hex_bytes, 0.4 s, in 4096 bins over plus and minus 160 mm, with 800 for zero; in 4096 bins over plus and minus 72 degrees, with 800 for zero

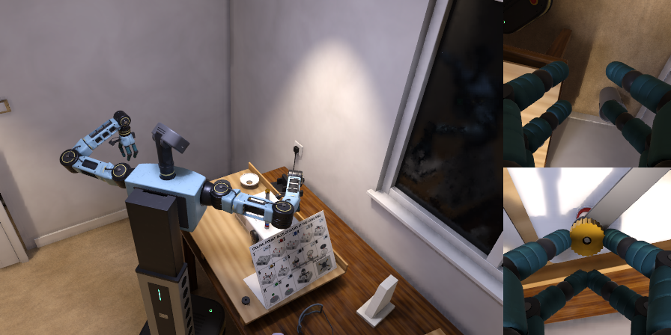R 236 1376 1469, 0 100 0, -29 0 96, 20, tips 19 -18 130, 19 18 131, -19 5 126, -19 -5 126. L -615 1207 1691, 0 100 0, -70 0 71, 28, tips 19 22 131, 19 -22 131, -19 -21 131, -19 21 131. Base. Camera 1607, 2 60 80, 100 -3 0

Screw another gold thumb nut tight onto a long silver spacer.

84F74D80D8027FCD26F39800800800800800800800800800800800800800800800800800800BFF800800800800800800800800800800800800800800800
